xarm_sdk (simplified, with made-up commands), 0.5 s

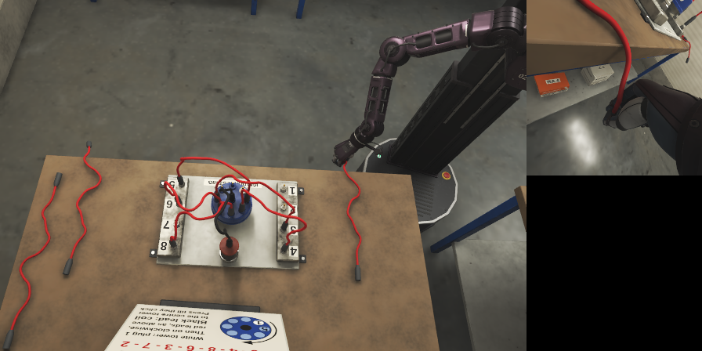R 332 -452 746, -7 9 -99, 66 -74 -11, 9, tips 12 29 106, 19 50 107, 2 51 108, -8 33 55, -18 33 50. Base. Camera 1138 -653 2069, -44 -5 -90, -28 96 8
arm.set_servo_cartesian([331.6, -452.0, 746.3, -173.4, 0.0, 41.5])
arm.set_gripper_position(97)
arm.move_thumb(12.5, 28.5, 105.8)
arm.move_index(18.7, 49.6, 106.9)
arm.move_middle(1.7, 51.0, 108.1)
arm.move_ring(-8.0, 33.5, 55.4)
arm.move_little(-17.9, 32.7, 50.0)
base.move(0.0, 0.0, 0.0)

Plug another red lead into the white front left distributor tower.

arm.set_servo_cartesian([331.3, -456.1, 858.5, -175.3, -2.1, 41.0])
arm.set_gripper_position(0)
arm.move_thumb(11.4, 50.4, 97.4)
arm.move_index(17.2, 37.7, 103.0)
arm.move_middle(3.5, 38.5, 102.6)
arm.move_ring(-8.0, 33.5, 54.6)
arm.move_little(-17.4, 32.6, 49.7)
base.move(-0.1, 0.1, 0.0)
